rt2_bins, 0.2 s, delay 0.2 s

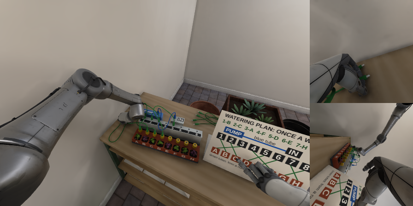R 378 -341 211, 89 -2 -46, 14 96 23, 74, tips 9 -10 133, 16 113 134, 7 47 80, -11 44 71. L 690 281 2, 21 1 -98, -10 -99 -3, 0, tips 18 -39 121, 19 -62 123, 7 -49 68, -11 -47 60. Base. Head 7 42. Camera 137 9 716, 74 10 -67, 13 -99 0

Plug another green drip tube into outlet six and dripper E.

0 128 128 128 128 128 128 74 128 128 128 128 128 128 128 128 128 128 128 128 128 128 128 128 128 128 254 128 128 128 128 128 128 128 128 128 128 128 128 128 128 128 128 128
